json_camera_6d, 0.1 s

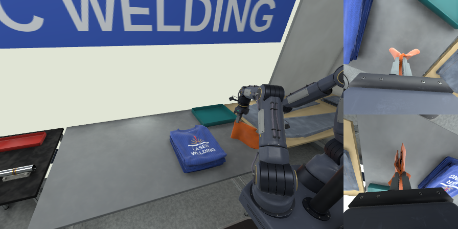R 565 105 1024, -21 68 71, -75 35 -56, 8. L 470 44 1118, -2 83 55, 75 -35 56, 8. Base. Camera 1614, 3 -84 -54
{"right": {"position": [0.565, 0.105, 1.024], "rotation": [0.624, 0.649, -0.436, -0.753, 0.350, -0.557], "gripper": 0.008}, "left": {"position": [0.470, 0.044, 1.118], "rotation": [-0.656, -0.428, 0.621, 0.754, -0.348, 0.556], "gripper": 0.008}, "base": [0.000, 0.000, 0.000]}

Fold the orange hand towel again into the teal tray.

{"right": {"position": [0.572, 0.096, 1.032], "rotation": [0.718, 0.599, -0.355, -0.654, 0.405, -0.639], "gripper": 0.004}, "left": {"position": [0.462, 0.042, 1.113], "rotation": [-0.755, -0.378, 0.537, 0.656, -0.410, 0.634], "gripper": 0.005}, "base": [0.000, 0.000, 0.000]}
